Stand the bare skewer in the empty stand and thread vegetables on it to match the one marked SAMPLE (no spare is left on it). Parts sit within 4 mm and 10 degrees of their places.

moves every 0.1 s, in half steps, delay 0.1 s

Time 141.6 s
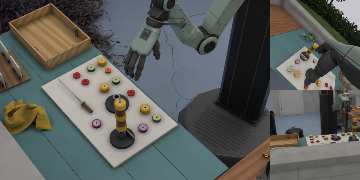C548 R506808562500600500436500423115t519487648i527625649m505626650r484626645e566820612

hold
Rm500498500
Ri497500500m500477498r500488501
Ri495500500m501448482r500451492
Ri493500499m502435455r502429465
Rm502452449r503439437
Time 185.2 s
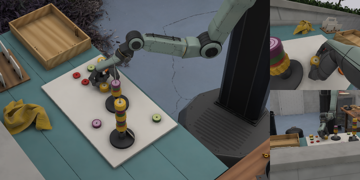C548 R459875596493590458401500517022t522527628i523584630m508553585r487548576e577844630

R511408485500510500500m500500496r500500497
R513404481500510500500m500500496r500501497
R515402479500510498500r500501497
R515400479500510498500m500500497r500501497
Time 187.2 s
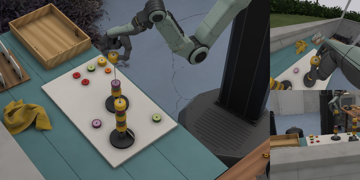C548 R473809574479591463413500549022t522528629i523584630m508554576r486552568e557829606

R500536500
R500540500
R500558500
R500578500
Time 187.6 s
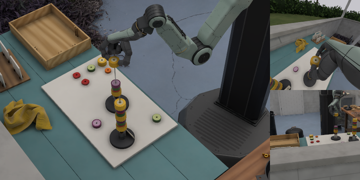C548 R473816574479591463413500549022t522528629i523584630m508554576r486552568e562833609

R500588500
R500588500
R502574500
R502552502
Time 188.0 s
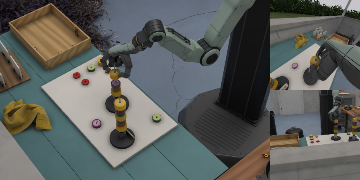C548 R473835574479591463413500549022t522528629i523584630m508554576r486552568e572840614

R500526502
R500508500
hold
hold
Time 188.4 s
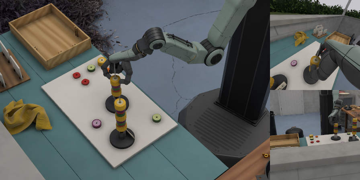C548 R473842574479591463413500549022t522528629i523584630m508554576r486552568e576842616

R500498500t500504499i501495499
R500496500t500501500i500498500
R500494500t500499500i500501500
R502494504
R513494525t500499499i500501499
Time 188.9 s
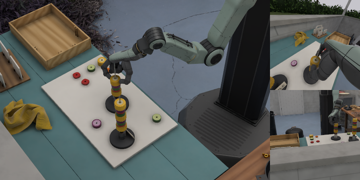C548 R473842574479591463413500549023t522527629i522585631m508554576r486552568e576841616

R528496545t500499500
R546508540t500496500i500503500
R559522519t498493505i498506505m500499504r500498503
R566536489t497494506i498507506m500500507r500497507
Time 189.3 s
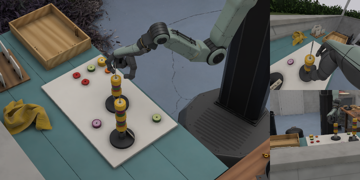C548 R479841581479591463413500550026t522525629i522587630m508554576r486552568e581844620

R568546465m500500507r500497508
R568550457m500500507r500498508
R568550455m500499506
R568546451m500499505r500500503
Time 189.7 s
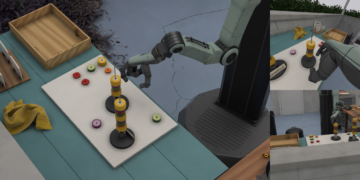C548 R494851575479591463413500550035t519519635i521594636m508553584r487549576e595848624

R568542447t501500500r500500502
R565542445m500500502
R562542447
R552536456
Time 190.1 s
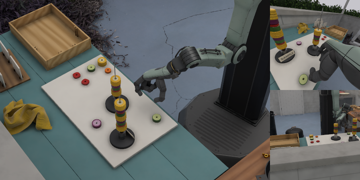C548 R509860564479591464413499550034t520519635i521594636m508552589r487548580e604850627

R540528466
R523514483
R506504496
hold
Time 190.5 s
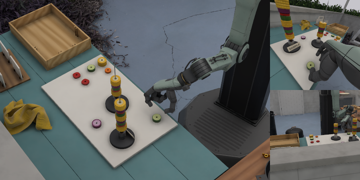C548 R518867557479591464413500550035t520519635i521594636m508553590r487548580e607850629

hold
R496520494t501502497i501498497
R493540486t502505494i502495495
R491546484i501495495
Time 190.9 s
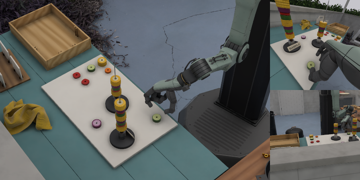C548 R518868556479591463413500550034t520520634i521593635m508553590r487548580e607850629

R491544486i501495498
R496534492t500502499i500496499
R500522496i500495500
R500512500t500502500i500495500
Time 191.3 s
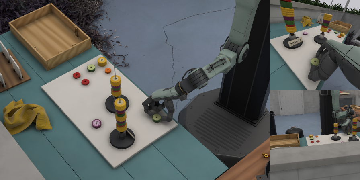C548 R516878553479591463413500549026t522524629i522587631m508553590r487548580e607850628

R500504500t501503500i501495500
Rt501505500i501495500
Rt500501500i500499500
Rt500502499i500498499m500500499r500500499
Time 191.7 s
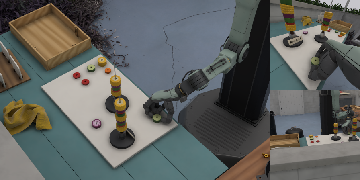C548 R516879553479591463413500549021t522527629i523581631m508553590r487548580e607850629

R500494500t500503498i501496498m500500496r500500497
R496470502t500506498i501494497r500500496
R492440504500498500500t500504499i501495498m500500496
R480422509500490500500t500505499i501493498m500500496r500500496
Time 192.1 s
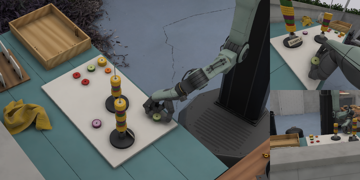C548 R516877553479591463413500549019t523529628i523581630m508553586r487548577e607850628

R469418513502482500500m500500496
R461414516500478500500m500500496r500500497
R459412518500478500500m500500496r500501497
R457412518500478500500
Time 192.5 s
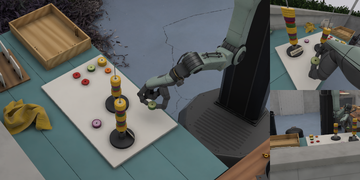C548 R510859556484591461408500539018t523529629i523581630m508553582r487548573e602849624

R457412518500478500500m500500497r500501497
R457412518500478500500m500501497r500501497
R457412520500478500500
R457412520500480500500
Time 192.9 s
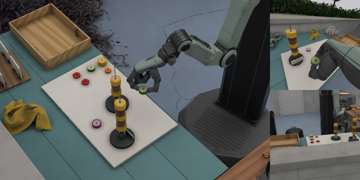C548 R501839560491591459403500522018t523530629i523581630m508553578r487550570e589846618

R457412520500484500500m500501499r500502499
R457412520500486500500
R453418522500486500500
R439436531500488500500
